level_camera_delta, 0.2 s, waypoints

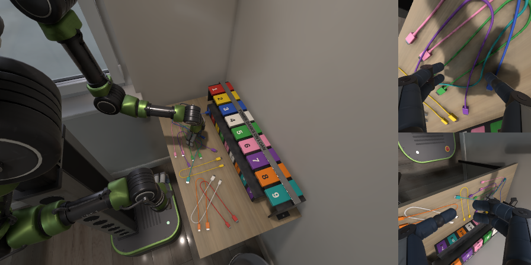R -118 733 255, 6 81 58, -27 -54 79, 25, tips 0 -22 130, 12 21 130, -12 21 130. L -14 880 571, -11 98 -17, 50 20 84, 72, tips 0 45 145, 12 -44 146, -12 -44 146. Base. Camera 910, 1 82 58, 100 -1 0

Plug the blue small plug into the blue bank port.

R500500500500500500501t500500500i500500500m500500500 L505507509500500500499t500500500i500500500m500500500
